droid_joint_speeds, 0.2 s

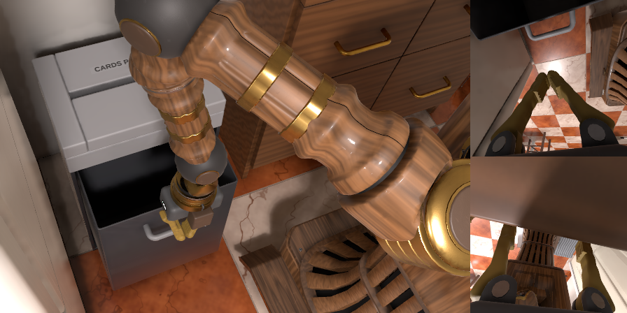R joints 119 10 77 88 118 84 -106, 430 13 795, 0 0 -100, 0 -100 0, 100. L joints 119 35 -10 126 48 19 -82, 255 399 471, -7 11 -99, 0 -99 -11, 0. Torso joints 107. Camera -54 561 1340, 40 -30 -86, -41 -90 12

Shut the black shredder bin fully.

[0.00, 0.00, 0.00, 0.00, 0.00, 0.00, 0.00, 0.00, -0.96, 0.07, 0.61, -0.57, -0.08, 0.24, 0.13, 1.00, 0.002]
